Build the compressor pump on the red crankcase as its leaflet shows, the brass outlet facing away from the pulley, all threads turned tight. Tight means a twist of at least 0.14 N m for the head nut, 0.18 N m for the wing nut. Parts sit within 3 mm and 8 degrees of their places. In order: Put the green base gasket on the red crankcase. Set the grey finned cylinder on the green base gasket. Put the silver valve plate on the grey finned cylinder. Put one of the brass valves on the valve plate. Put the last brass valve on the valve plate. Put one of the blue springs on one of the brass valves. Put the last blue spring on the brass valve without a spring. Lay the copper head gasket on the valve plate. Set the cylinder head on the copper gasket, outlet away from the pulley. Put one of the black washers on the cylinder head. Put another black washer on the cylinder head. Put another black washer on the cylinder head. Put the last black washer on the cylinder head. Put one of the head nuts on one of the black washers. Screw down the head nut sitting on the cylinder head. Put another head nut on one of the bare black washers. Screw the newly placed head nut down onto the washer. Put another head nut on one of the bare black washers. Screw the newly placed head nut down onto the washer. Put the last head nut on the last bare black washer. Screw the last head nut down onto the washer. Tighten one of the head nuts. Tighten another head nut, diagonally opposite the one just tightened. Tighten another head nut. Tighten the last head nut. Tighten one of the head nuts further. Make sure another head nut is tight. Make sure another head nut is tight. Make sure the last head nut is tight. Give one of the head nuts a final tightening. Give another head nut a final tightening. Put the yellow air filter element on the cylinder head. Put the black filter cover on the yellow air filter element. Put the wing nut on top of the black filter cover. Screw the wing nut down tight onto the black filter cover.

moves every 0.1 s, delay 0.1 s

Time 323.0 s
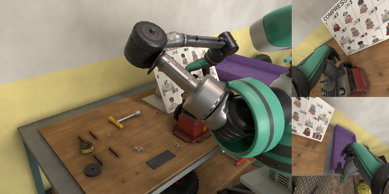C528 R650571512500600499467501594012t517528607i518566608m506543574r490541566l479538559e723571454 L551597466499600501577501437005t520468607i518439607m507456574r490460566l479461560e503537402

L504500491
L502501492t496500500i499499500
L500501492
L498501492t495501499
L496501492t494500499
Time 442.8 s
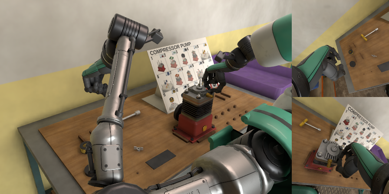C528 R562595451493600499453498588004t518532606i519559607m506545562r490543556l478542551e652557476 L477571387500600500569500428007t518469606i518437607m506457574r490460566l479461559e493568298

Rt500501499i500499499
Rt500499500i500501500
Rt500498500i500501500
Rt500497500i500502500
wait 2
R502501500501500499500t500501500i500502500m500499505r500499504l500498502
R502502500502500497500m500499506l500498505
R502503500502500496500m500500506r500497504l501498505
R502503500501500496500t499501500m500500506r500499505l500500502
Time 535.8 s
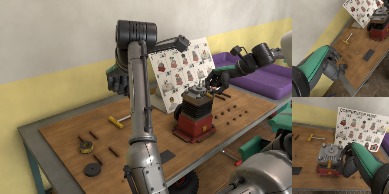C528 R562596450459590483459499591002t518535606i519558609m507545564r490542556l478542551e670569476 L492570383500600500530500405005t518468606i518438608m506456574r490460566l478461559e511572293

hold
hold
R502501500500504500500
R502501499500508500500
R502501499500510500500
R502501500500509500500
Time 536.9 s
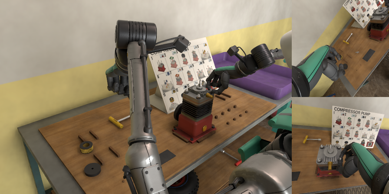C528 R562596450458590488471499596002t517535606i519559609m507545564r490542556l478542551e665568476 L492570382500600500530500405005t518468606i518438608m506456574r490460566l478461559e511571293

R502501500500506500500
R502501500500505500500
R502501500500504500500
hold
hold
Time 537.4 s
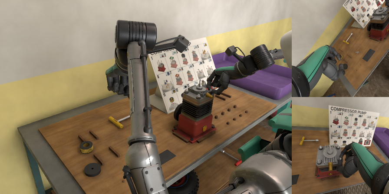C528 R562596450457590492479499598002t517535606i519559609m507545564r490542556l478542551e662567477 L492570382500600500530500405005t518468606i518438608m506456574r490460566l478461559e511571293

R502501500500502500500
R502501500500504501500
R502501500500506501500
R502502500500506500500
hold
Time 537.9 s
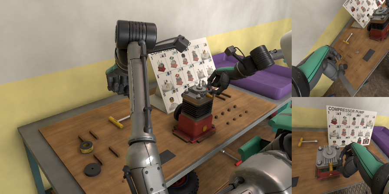C528 R562596450456590495485498599002t517535606i519559609m507545564r490542556l478542551e659566477 L492570382500600500530500405005t518468606i518438608m506456574r490460566l478461559e511571293

hold
hold
Rt502511495i502488493
Rt499500500i500499500
Rt500499500i500501500
Rt499498500i499502500
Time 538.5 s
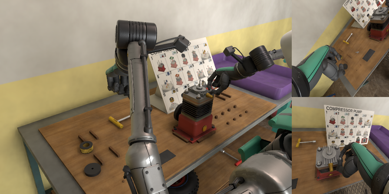C528 R562596450456590496487498599002t517535606i519559609m507545564r490542556l478542551e659566477 L492570382500600500530500405005t518468606i518438608m506456574r490460566l478461559e511571293

Rt500497501i499503500
hold
Rt500498500
Rt500498500
Ri500501500m500500501r500500501l500500501
Rt500501500i500500499m500499505r500500502l500498503
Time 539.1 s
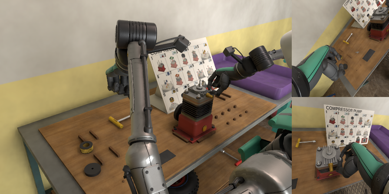C528 R562597450456590496487498599007t517531606i518562609m507545564r490542556l478542551e658566477 L492570383500600500530500405005t518468606i518438608m506456574r490460566l478461559e511571293

Rt501501500m500499507r500498506l500499503
Rm499499507r500499504l501498505
Rm499500505l500500503
Rr500500502l500500502
Rm500500502l500500502
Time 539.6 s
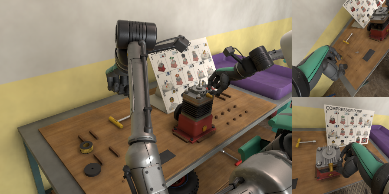C528 R562597450456590496487498599006t517532606i518562608m506543573r490541562l478540557e658566477 L492570383500600500530500405005t518468606i518438608m506456574r490460566l478461559e511571293

R502500500r500500502
R502497500r500500502l501500501
R502494500r500500502l501500501
R501489500
R501485500r500499501l500499501e490490499
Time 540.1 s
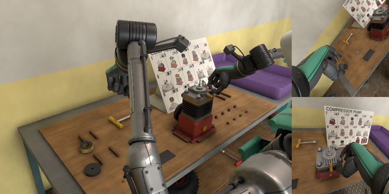C528 R562594450456590495487498599005t518532606i518562608m506543574r490541565l479540559e658565476 L492570383500600500530500405005t518468606i518438608m506456574r490460566l478461559e511571293

R502486500e490489498
R502490500
Rl501500500
R502499501
hold
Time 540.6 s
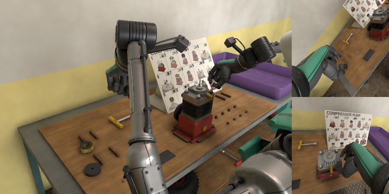C528 R562589450456590496487498599005t518532606i518562608m506543574r490540566l479539560e658563476 L492570383500600500530500405005t518468606i518438608m506456574r490460566l478461559e511572293

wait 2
R501501501500498500500
R499501504500495500500
R496500508500490501500
R494500511500485501500
R492500513500482500500
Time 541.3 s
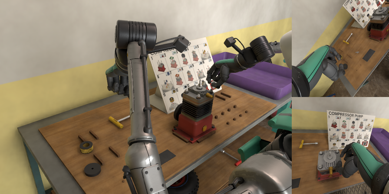C528 R560589452457590491477498597005t518532606i518562608m506543574r490540566l479539560e663565476 L492570382500600500530500405005t518468606i518438608m506456574r490460566l478461559e511572293

R491501514500480500500
R490501514500479500500
R490501514500480501500
R491500514500481501500
R492501512500483501500e496503501
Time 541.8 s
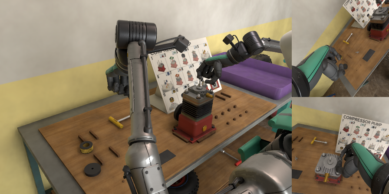C528 R555590458463590477445499584005t518532606i518562608m506543574r490540566l479539560e668570476 L492570383500600500530500405005t518468606i518438608m506456574r490460566l478461559e511572293

R495507508500488501500
R499511504500494501500
R501509501
R502504500
R502501499500500500500
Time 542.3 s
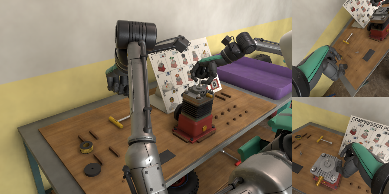C528 R552592461466590472434499575005t518532606i518562608m506543574r490540566l479539560e670572476 L492570383500600500530500405005t518468606i518438608m506456574r490460566l478461559e511572293

hold
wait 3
R502505501
R503508501
R503511501
R503510501
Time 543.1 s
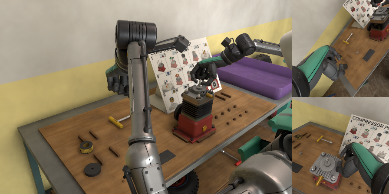C528 R553594461466590471433499575005t518532606i518562608m506543574r490540566l479539560e670573476 L492570383500600500530500405005t518468606i518438608m506456574r490460566l478461559e511572293

hold
R502503500
hold
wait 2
Rt500504500i500494499
hold
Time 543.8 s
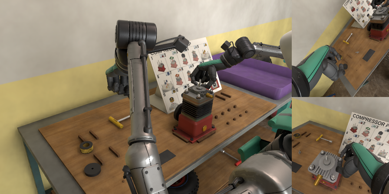C528 R553597461466590472434499575004t518533606i518561608m506543574r490540566l479539560e671573476 L492570383500600500530500405005t518468606i518438608m506456574r490460566l478461559e511572293

Rt500504500i501494500
Rt500499499i500499499
Rt500500498i500498498m500500498r500500499l500500498
Rm500500497r500501498
Rt500502499r500500497l500500498
Rm500500498r500501498l500501498
Rm500500498r500501498
Rt500501500
hold
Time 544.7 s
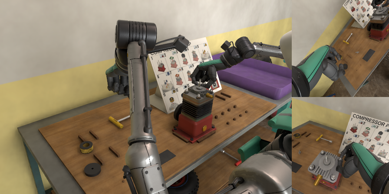C528 R553597461466590472434499575002t517534606i518558608m506543569r490541562l478540556e671573476 L492570383500600500530500405005t518468606i518438608m506456574r490460566l478461559e511572293

R502501500
R502502499
hold
R502503500
hold
R502502500
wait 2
Rt501506498i501493497
Rt502513494i503487493m500501499r500500499l501500499
Rt502519489i504481488m500500497r500500497l501501498
Rt502520489
Rm500500497r500501497l500500498
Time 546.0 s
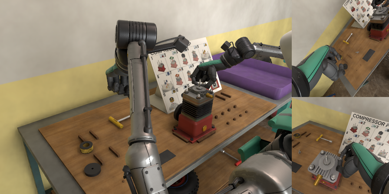C528 R553597461466590472434499575001t518535606i519558608m506543567r490541560l479541554e671574476 L492570383500600500530500405005t518468606i518438608m506456574r490460566l478461559e511572293

Rt502520488i504481487m500500497r500501497l500500498
R502502499500504500500
R502502499500509500500m500501498r500501498l500501498
R502502499500512500500
R502502499500512500500
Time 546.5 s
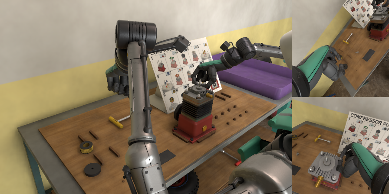C528 R553597461464590475441499581001t517535606i518558608m506544563r490543556l478542551e669573476 L492570382500600500530500405005t518468606i518438608m506456574r490460566l478461559e511572293

R502502500500508500500
R502502500
R502501500500500500500
hold
hold
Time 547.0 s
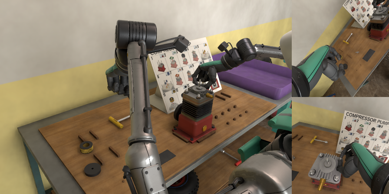C528 R553597461462590478446498584002t517535606i518559608m506545563r490543556l478542551e668573476 L492570383500600500530500405005t518468606i518438608m506456574r490460566l478461559e511572293

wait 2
R502501500500502500500
R502501500500504500500
R502501500500506500500
R502501500500506501500t504516491i504483489m500501499r499501499l500500499
Rt503513493i503486491
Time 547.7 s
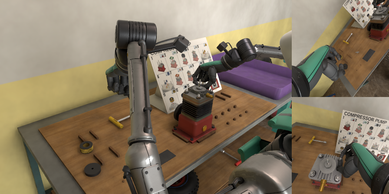C528 R553597461461590480452498588002t516535606i518558608m506545563r490543556l478542551e667572477 L492570382500600500530500405005t518468606i518438608m506456574r490460566l478461559e511572293

Rt503511494i502488492
Rt503512494i503487492
Rt503511494i503488492
Rt503512494i503487492
Rt502510495i501489493
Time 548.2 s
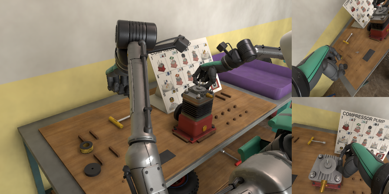C528 R553597462460590481453498588002t518535606i521558608m506546562r489544555l478542550e667572477 L492570383500600500530500404005t518468606i518438608m506456574r490460566l478461559e511572293

Rt502512494i500487492
Rt502509496i500490494
Rt502505498i502495497
Rt501500500i501500500
Rt500499500i501501500
Rt500498500i501502500
Rt500497501i500502500
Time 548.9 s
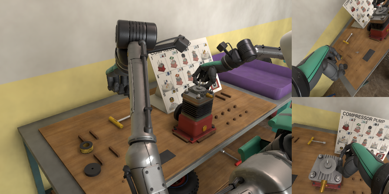C528 R553597461460590481453498588004t517533606i520559608m506546562r489544555l478542550e667572477 L492570382500600500530500405005t518468606i518438608m506456574r490460566l478461559e511572293

Rt500498500
Ri500502500m500499502r500499501l500499501
Rt500501500i499501500m500498506r501497503l501497503
Rm500498507r500499505l500499504
Rm500499507r500499504l501499503
Rm500500506r500499506l501500505
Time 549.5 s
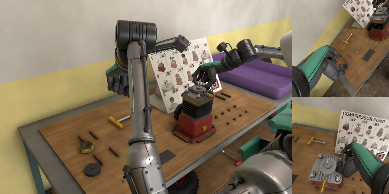C528 R553597461460590481453498588005t517532607i519561608m506543569r490541559l478540554e667572477 L492570382500600500530500405005t518468606i518438608m506456574r490460566l478461559e511572293

Rr500499505
Rr500499504l501500504
R502500500r500500502l500500502
R502498500500499500500m500500501
R502496500500496500500
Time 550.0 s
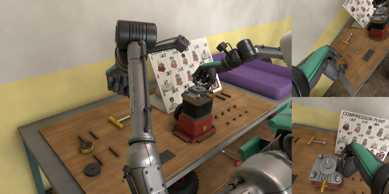C528 R553597461460590481453498588005t517532607i518561608m506543574r490540566l479539559e667572477 L492570383500600500530500405005t518468606i518438608m506456574r490460566l478461559e511572293

R502497500500492500500
R502499501500487500500
R501500501500483500500
R501500501500480500500
R501501501500479500500
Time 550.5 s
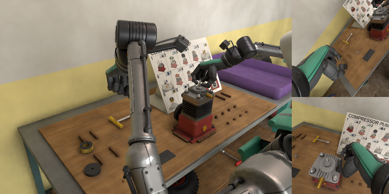C528 R553595461465590473436498577005t517533607i518561608m506543574r490540566l478539559e670574476 L492570383500600500530500405005t518468606i518438608m506456574r490460566l478461559e511572293

R501501501500480500500
R501501501500480500500
R501500501500480500500
R501500501500479501500e488501502
R501500500500479501500
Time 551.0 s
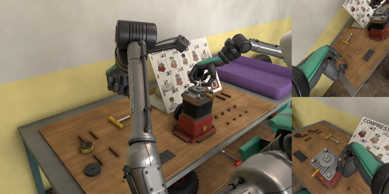C528 R553595461478590463413499549005t517533607i518561608m506543574r490540566l478539559e670576476 L492570383500600500530500405005t518468606i518438608m506456574r490460566l478461559e511572293

R501500500500480500500
R501501500500480500500
R501501500500482500500
R501501500500485500500
R501503500501491500500
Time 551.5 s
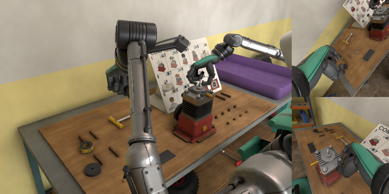C528 R553595461491590457401499517005t517533607i518561608m506543574r490540566l478539559e665578477 L492570383500600500530500405005t518468606i518438608m506456574r490460566l478461559e511572293

R502506500500496500500
R502506500500499500500
hold
hold
hold
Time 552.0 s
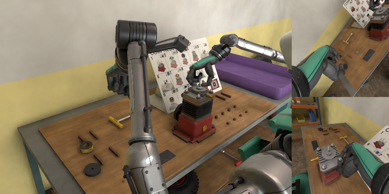C528 R553597461494590457401499511005t517533607i518561608m506543574r490540566l478539559e664579477 L492570383500600500530500405005t518468606i518438608m506456574r490460566l478461559e511572293

Ri499500500
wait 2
Rt500505500i501495500
hold
Ri501494499
R501501499t500498499i500498499
Rt500500498i500497498m500500498r500500499l501500499
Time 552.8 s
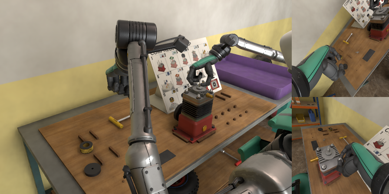C528 R553596461494590457401499511001t517535607i519558609m506543574r490540566l478539559e664579477 L492570383500600500530500405005t518468606i518438608m506456574r490460566l478461559e511572293

Rm500500497r500500498l501500498
Rm500500497r500500497l500500497
Rm500500497
Rr500501498
hold
Rm500500499
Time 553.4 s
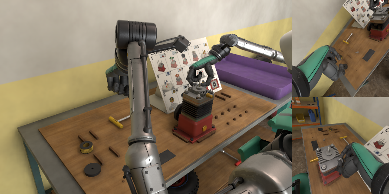C528 R553597461494590457401499511002t517534606i518558608m506544569r490541562l478539556e664579477 L492570383500600500530500405005t518468606i518438608m506456574r490460566l478461559e511572293

R502502500
hold
R502503500
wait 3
Rt501503499i501495498
Rt501509496i502490494r500500499l501501499
Rt502516492i504483490m500500498r500500498l501501498
Rt502520489i504480487m500500497r500500497
Rm500500497l500500498
R502502499t503520488i505480486m500500497r500501497l500500498
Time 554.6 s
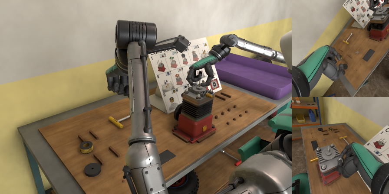C528 R553597461494590457401499511001t518534606i519558609m506544566r490541559l479540554e664579477 L492570382500600500530500405005t518468606i518438608m506456574r490460566l478461559e511572293

R502502499500501500500t502520488l500501498
R502502499500503500500m500501498r500501498l500501498
R503502499500504500500
R503502499500504500500
R502502499500504500500
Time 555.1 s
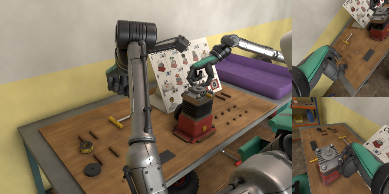C528 R553597461492590457401499515002t517535606i518558609m506545564r490542557l478541551e665579477 L492570382500600500530500405005t518468606i518438608m506456574r490460566l478461559e511572293

R502502499500505500500
R502501500500499500500i505479485m500501499r499501499l500501499
hold
hold
hold
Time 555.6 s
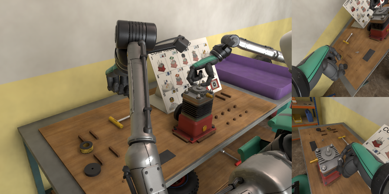C528 R553597461492590457401499515002t517535606i518558609m506546563r490543556l478542550e665579477 L492570382500600500530500405005t518468606i518438608m506456574r490460566l478461559e511572293

hold
R502501499500504500500
R503501499500508500500
R503501499500510501500
R503501500500510501500
hold
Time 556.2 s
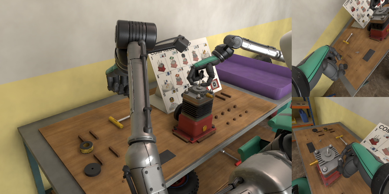C528 R553596461487590459404498527002t516535606i518559609m506546563r490543556l478542550e668578477 L492570382500600500530500405005t518468606i518438608m506456574r490460566l478461559e511572293

R502501500500503500500
hold
hold
hold
R502501500500504500500
R503501500500508500500
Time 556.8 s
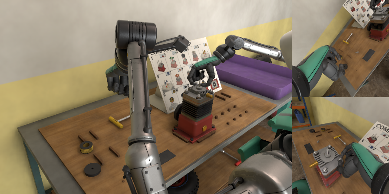C528 R553596461485590459405498531002t516535606i518558609m506546563r490543556l478542550e668578477 L492570383500600500530500405005t518468606i518438608m506456574r490460566l478461559e511572293

R503501499500510500500
R503501500500510500500
hold
hold
hold
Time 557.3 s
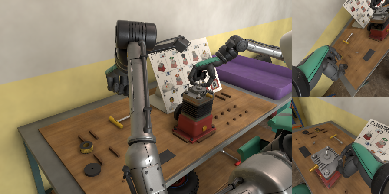C528 R553596461480590461409498542002t516535606i518558609m506546563r490543556l478542550e670577476 L492570382500600500530500405005t518468606i518438608m506456574r490460566l478461559e511572293

R502501500500505500500
R502501499500509500500
R503501499500510500500
R503501499499509500500
R502501499500506500500e493493501
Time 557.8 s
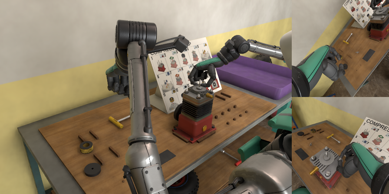C528 R553596461476590464415498552002t516535606i518559609m506546563r490543556l478542550e671577476 L492570383500600500530500405005t518468606i518438608m506456574r490460566l478461559e511572293

R502501500500503500500
hold
hold
hold
R502501499500504500500
R503501499500508500500
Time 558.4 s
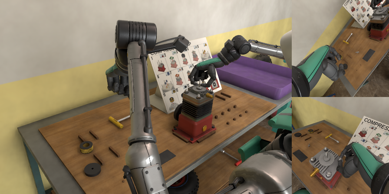C528 R553596461475590464416499555002t516535606i518558609m506546563r490543556l478542550e671575476 L492570382500600500530500405005t518468606i518438608m506456574r490460566l478461559e511572293

R503501499500510500500
R503501499500510500500
hold
hold
hold
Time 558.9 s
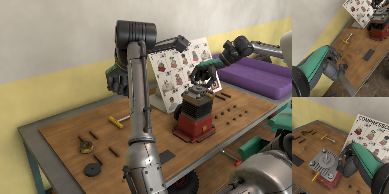C528 R553596461471590468424498565002t516535606i518559609m506546563r490543556l478542550e671574476 L492570383500600500530500405005t518468606i518438608m506456574r490460566l478461559e511571293

Rt504519489i505479483
R502501499500502500500
R502501499500506500500
R502501499500509500500
R503501499500510500500
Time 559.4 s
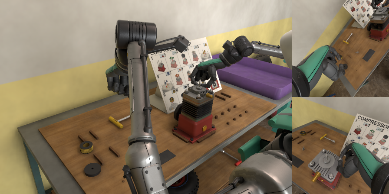C528 R553596461469590470428498569002t516535606i518559609m506546563r490543556l478542550e671574476 L492570383500600500530500405005t518468606i518438608m506456574r490460566l478461559e511571293

R503501499500508500500
R502501499500505500500
hold
hold
hold
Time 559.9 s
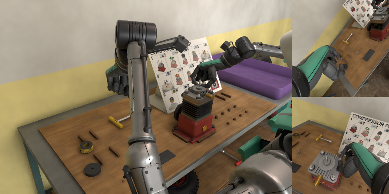C528 R553596461467590473434499575003t516535606i518559609m506546563r490543556l478542550e670574476 L492570383500600500530500405005t518468606i518438608m506456574r490460566l478461559e511571293

hold
R502501499500502501500
R502501499500505501500
R502501499500506500500
R502501499500506500500
hold
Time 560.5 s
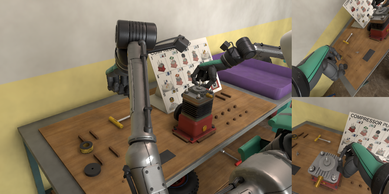C528 R553596461465590475439498579003t515535606i518559609m506546563r490543556l478542550e669573476 L492570383500600500530500405005t518468606i518438608m506456574r490460566l478461559e511571293

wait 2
Rt503510495i502488492
Rt500499500i500499500
Ri500501500
Rt500498500i500502500
Rt500497501i500503500
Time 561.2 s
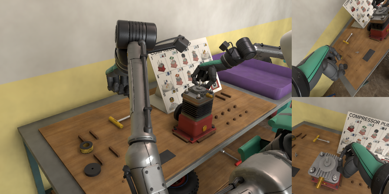C528 R553596461464590475440498580004t515534606i518560609m506546563r490543556l478542550e669573476 L492570383500600500530500405005t518468606i518438608m506456574r490460566l478461559e511571293

Rt500497500
Rt500499500
Rt500501500i500501500m500500501r500500501l500500501
Rt501501500i500501499m500499505r500498504l500498504
Rt502501500i500500499m500498507r500499503l501497504
Rm500498508r500498506l501499503
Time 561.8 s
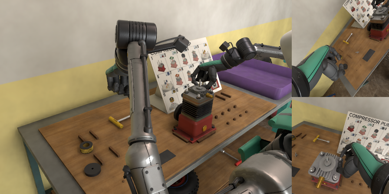C528 R553597461464590475441498580007t516532607i518563609m506545566r490542558l478541553e669573476 L492570382500600500530500405005t518468606i518438608m506456574r490460566l478461559e511571293

Ri500499499m500500506r500500504l501498503
Rm500500504r500500504l501498503
Rr500500502l501499503
Rr500500502
Rr500500502
R502498500l500501501
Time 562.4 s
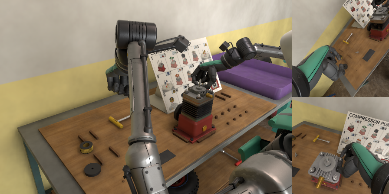C528 R553596461464590475441498580005t517533606i518562608m506543574r490541565l479538558e669573476 L492570383500600500530500405005t518468606i518438608m506456574r490460566l478461559e511571293

R502494500r500499501
R502488500
R502485500
R502486500
R502490500
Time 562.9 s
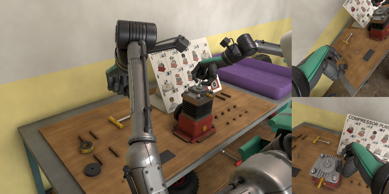C528 R553591461464590475441498580005t517533606i518562608m506543574r490540566l479539559e668571476 L492570383500600500530500405005t518468606i518438608m506456574r490460566l478461559e511571293

hold
hold
hold
R507499502500499499500 L506501504500498500500
R514497505501498498500 L512503509501496499500
